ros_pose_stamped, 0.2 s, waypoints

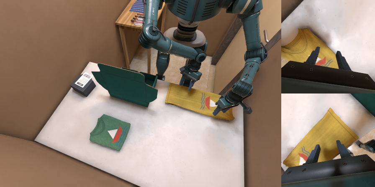R 365 56 95, 38 -8 -92, -56 -81 -16, 54. L 499 262 88, 17 -3 -98, 51 -85 11, 54. Base. Camera 878 -81 832, -47 -16 -87, -24 97 -4
right_pose: {position: {x: 0.3650, y: 0.0564, z: 0.0948}, orientation: {x: -0.931, y: 0.307, z: -0.195, w: 0.020}}
right_gripper: {position: 0.0537}
left_pose: {position: {x: 0.4990, y: 0.2623, z: 0.0885}, orientation: {x: 0.959, y: 0.271, z: 0.080, w: 0.036}}
left_gripper: {position: 0.0538}
base: {forward: 0.0000, left: 0.0000, turn_left: 0.000}

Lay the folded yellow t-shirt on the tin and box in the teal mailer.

right_pose: {position: {x: 0.3502, y: 0.0659, z: 0.0930}, orientation: {x: -0.945, y: 0.247, z: -0.212, w: 0.025}}
right_gripper: {position: 0.0567}
left_pose: {position: {x: 0.4971, y: 0.2535, z: 0.0853}, orientation: {x: 0.972, y: 0.216, z: 0.081, w: 0.035}}
left_gripper: {position: 0.0568}
base: {forward: 0.0002, left: -0.0001, turn_left: 0.000}
